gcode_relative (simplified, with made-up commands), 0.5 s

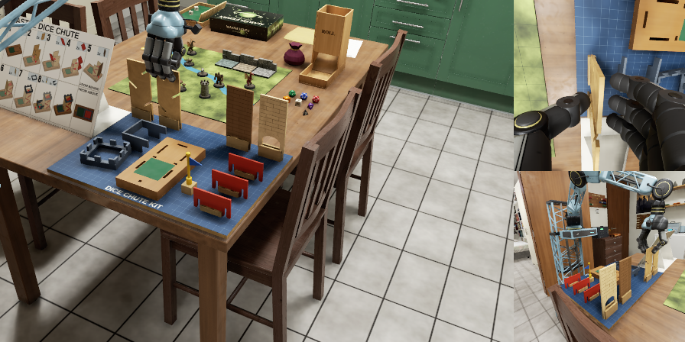R 846 -105 204, -12 1 -99, -99 10 12, 23, tips 0 -24 176, 30 22 178, 0 22 178, -30 22 178. Base. Camera -424 -832 855, 78 27 -57, 35 -93 5

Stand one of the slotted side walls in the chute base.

G91 G1 X-0.2 Y-0.2 Z-4.6 A0.0 B0.0 C0.0 S7.7
M100 (thumb) 0.0 7.0 -0.1
M100 (index) 0.0 -8.7 0.1
M100 (middle) 0.0 -5.9 0.0
M100 (ring) 0.0 -8.7 0.1
